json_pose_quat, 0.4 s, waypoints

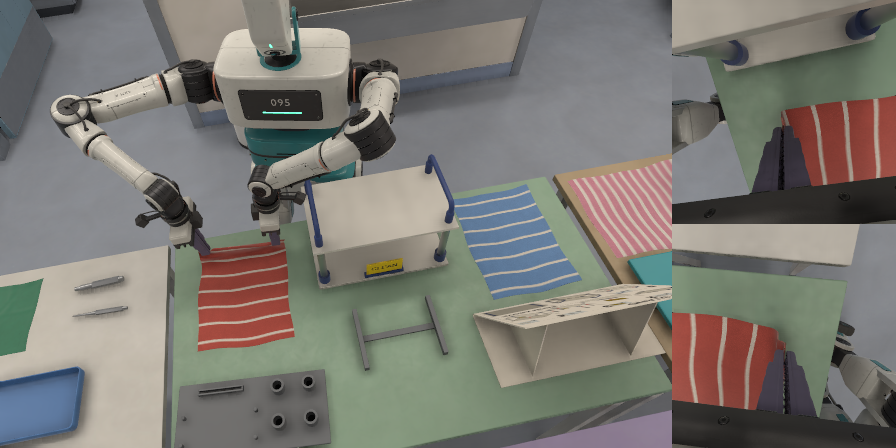R 372 -235 65, -4 10 -99, -98 -20 2, 3. L 330 -39 65, -1 -5 -100, 98 20 -2, 3. Base. Camera 1032 244 1142, -58 -9 -81, -8 100 -5
{"right": {"position": [0.372, -0.235, 0.065], "rotation": [0.025, -0.772, 0.633, 0.050], "gripper": 0.003}, "left": {"position": [0.330, -0.039, 0.065], "rotation": [0.010, 0.632, 0.775, -0.022], "gripper": 0.003}, "base": [0.000, 0.000, 0.000]}

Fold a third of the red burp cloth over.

{"right": {"position": [0.444, -0.222, 0.072], "rotation": [0.009, -0.771, 0.633, 0.061], "gripper": 0.000}, "left": {"position": [0.403, -0.023, 0.071], "rotation": [-0.008, 0.633, 0.773, -0.035], "gripper": 0.005}}
